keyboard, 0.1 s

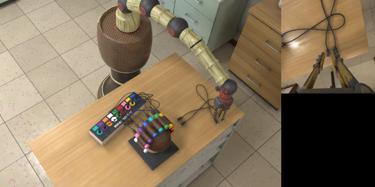R 492 1531 870, 2 100 -5, 95 0 32, 24. Base. Camera 2437, 2 83 56, 100 -2 0

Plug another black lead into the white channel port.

-
